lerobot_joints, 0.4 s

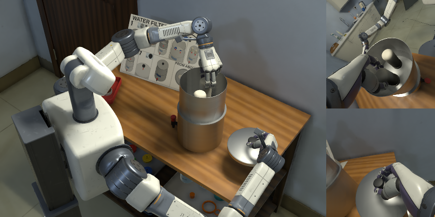R joints 39 38 -28 87 81 -58 26, 637 -164 134, -9 76 -64, 99 12 0, 27, tips 15 26 124, 23 68 125, 6 66 125, -10 43 56, -22 41 51. L joints 92 29 -72 70 117 -90 -57, 583 92 283, 0 0 -100, 23 97 0, 42, tips 16 -17 124, 24 -74 125, 6 -75 125, -10 -43 56, -22 -42 51. Torso joints 624. Camera -209 -939 1370, 36 63 -69, 86 -51 -2
{"right_j1.pos": 39.3, "right_j2.pos": 37.8, "right_j3.pos": -27.5, "right_j4.pos": 86.6, "right_j5.pos": 81.2, "right_j6.pos": -57.7, "right_j7.pos": 26.3, "right_grip.pos": 28, "right_thumb_x.pos": 15.3, "right_thumb_y.pos": 25.6, "right_thumb_z.pos": 124.5, "right_index_x.pos": 23.3, "right_index_y.pos": 68.0, "right_index_z.pos": 125.2, "right_middle_x.pos": 5.7, "right_middle_y.pos": 66.3, "right_middle_z.pos": 125.3, "right_ring_x.pos": -10.0, "right_ring_y.pos": 43.1, "right_ring_z.pos": 55.8, "right_little_x.pos": -21.9, "right_little_y.pos": 41.5, "right_little_z.pos": 50.5, "left_j1.pos": 91.5, "left_j2.pos": 28.7, "left_j3.pos": -71.6, "left_j4.pos": 69.7, "left_j5.pos": 116.8, "left_j6.pos": -89.7, "left_j7.pos": -57.4, "left_grip.pos": 44, "left_thumb_x.pos": 15.6, "left_thumb_y.pos": -17.2, "left_thumb_z.pos": 124.3, "left_index_x.pos": 23.7, "left_index_y.pos": -74.2, "left_index_z.pos": 125.4, "left_middle_x.pos": 5.7, "left_middle_y.pos": -74.7, "left_middle_z.pos": 125.4, "left_ring_x.pos": -9.8, "left_ring_y.pos": -43.0, "left_ring_z.pos": 55.7, "left_little_x.pos": -22.1, "left_little_y.pos": -41.8, "left_little_z.pos": 50.9, "t1.pos": 624.0}

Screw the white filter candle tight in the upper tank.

{"right_j1.pos": 39.6, "right_j2.pos": 38.1, "right_j3.pos": -27.5, "right_j4.pos": 87.1, "right_j5.pos": 81.1, "right_j6.pos": -58.1, "right_j7.pos": 27.0, "right_grip.pos": 12, "right_thumb_x.pos": 19.2, "right_thumb_y.pos": 48.7, "right_thumb_z.pos": 117.4, "right_index_x.pos": 22.1, "right_index_y.pos": 54.0, "right_index_z.pos": 121.2, "right_middle_x.pos": 6.4, "right_middle_y.pos": 59.0, "right_middle_z.pos": 122.7, "right_ring_x.pos": -10.3, "right_ring_y.pos": 42.4, "right_ring_z.pos": 56.1, "right_little_x.pos": -21.6, "right_little_y.pos": 41.5, "right_little_z.pos": 50.4, "left_j1.pos": 93.9, "left_j2.pos": 36.4, "left_j3.pos": -75.7, "left_j4.pos": 84.0, "left_j5.pos": 108.6, "left_j6.pos": -74.2, "left_j7.pos": -28.1, "left_grip.pos": 54, "left_thumb_x.pos": 15.6, "left_thumb_y.pos": -11.5, "left_thumb_z.pos": 124.4, "left_index_x.pos": 24.0, "left_index_y.pos": -80.9, "left_index_z.pos": 125.3, "left_middle_x.pos": 5.7, "left_middle_y.pos": -80.4, "left_middle_z.pos": 125.4, "left_ring_x.pos": -9.8, "left_ring_y.pos": -41.6, "left_ring_z.pos": 56.7, "left_little_x.pos": -21.8, "left_little_y.pos": -41.8, "left_little_z.pos": 50.9, "t1.pos": 619.4}
